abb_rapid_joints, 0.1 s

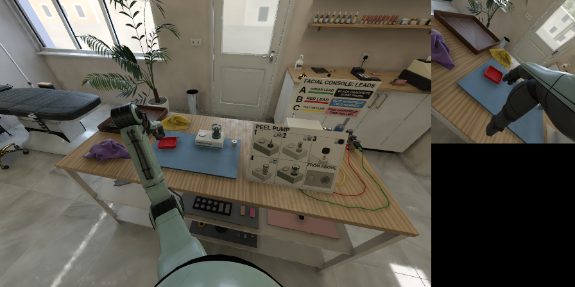R joints -34 46 103 -22 -115 19, 641 316 204, 0 0 -100, 100 0 0, 115, tips 19 -13 147, 30 125 149, 8 126 150, -13 48 80. Torso joints 553. Camera 114 4 691, 75 3 -66, 4 -100 0
MoveAbsJ [-34.1,45.8,102.8,-21.8,-115.0,18.8], vmax, fine, tool0;
g_MoveTo 115.2;
Set_thumb [19.4,-13.1,147.5];
Set_index [30.4,124.5,149.3];
Set_middle [8.0,125.7,149.9];
Set_ring [-13.5,48.0,79.9];
Set_torso [553.4];

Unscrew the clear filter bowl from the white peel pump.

MoveAbsJ [-32.2,45.6,103.3,-18.1,-114.2,15.5], vmax, fine, tool0;
g_MoveTo 106.5;
Set_thumb [19.4,-6.1,148.5];
Set_index [30.4,115.5,150.3];
Set_middle [8.0,118.7,149.9];
Set_ring [-13.5,47.9,79.6];
